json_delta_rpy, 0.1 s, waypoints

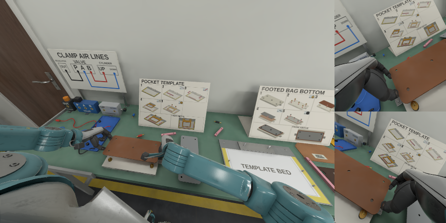R 362 196 70, -7 29 -95, 94 33 3, 25, tips 15 19 124, 15 74 125, 6 43 75. L 273 451 71, 13 -28 -95, -94 -34 -3, 22, tips 14 -21 124, 15 -73 125, 7 -43 73. Base. Head 28 41. Camera 131 40 554, 67 36 -65, 47 -88 0

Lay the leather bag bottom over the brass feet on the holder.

{"right": {"position": {"x": -15.6, "y": 1.3, "z": -19.8}, "rotation": {"roll": 0.3, "pitch": 0.3, "yaw": 0.3}, "grip": 0.25, "thumb": {"thumb_x": 2.8, "thumb_y": 0.4, "thumb_z": 0.0}, "index": {"index_x": -0.4, "index_y": -0.5, "index_z": 0.0}, "middle": {"middle_x": -0.3, "middle_y": 0.1, "middle_z": 0.4}}, "left": {"position": {"x": -14.6, "y": -4.1, "z": -19.9}, "rotation": {"roll": -0.2, "pitch": 0.2, "yaw": -0.4}, "grip": 0.24, "thumb": {"thumb_x": 1.7, "thumb_y": 1.2, "thumb_z": 0.2}, "index": {"index_x": 0.1, "index_y": 0.1, "index_z": -0.7}, "middle": {"middle_x": 0.0, "middle_y": -0.1, "middle_z": 0.2}}, "base": {"forward": 0.2, "left": -0.5, "turn_left": 0.0}, "head": {"pan": -0.8, "tilt": 0.1}}
